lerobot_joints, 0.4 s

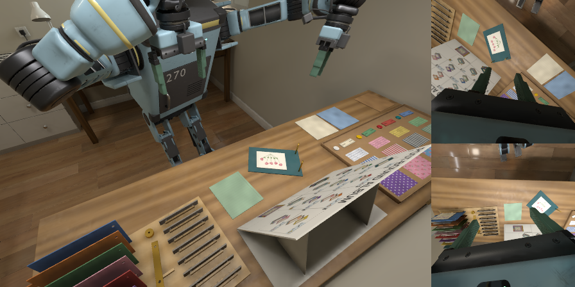R joints 126 42 -67 111 115 -115 77, 387 -193 367, 0 0 -100, 0 100 0, 110. L joints 128 39 -89 81 -66 91 -126, 551 196 314, 1 -30 -95, -17 94 -29, 50. Torso joints 454. Base. Camera 803 -449 600, -55 47 -69, 67 74 -3
{"right_j1.pos": 125.9, "right_j2.pos": 41.8, "right_j3.pos": -67.0, "right_j4.pos": 111.4, "right_j5.pos": 114.7, "right_j6.pos": -115.5, "right_j7.pos": 77.5, "right_grip.pos": 100, "left_j1.pos": 128.2, "left_j2.pos": 39.1, "left_j3.pos": -89.3, "left_j4.pos": 80.6, "left_j5.pos": -66.2, "left_j6.pos": 91.3, "left_j7.pos": -125.6, "left_grip.pos": 46, "t1.pos": 453.9, "forward.pos": 0.0, "left.pos": 0.0, "turn_left.pos": 0.0}

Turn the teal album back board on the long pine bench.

{"right_j1.pos": 125.8, "right_j2.pos": 41.8, "right_j3.pos": -67.1, "right_j4.pos": 111.5, "right_j5.pos": 114.6, "right_j6.pos": -115.4, "right_j7.pos": 77.5, "right_grip.pos": 100, "left_j1.pos": 117.7, "left_j2.pos": 28.5, "left_j3.pos": -92.3, "left_j4.pos": 67.9, "left_j5.pos": -64.8, "left_j6.pos": 85.3, "left_j7.pos": -112.4, "left_grip.pos": 46, "t1.pos": 454.9, "forward.pos": 0.0, "left.pos": 0.0, "turn_left.pos": 0.0}
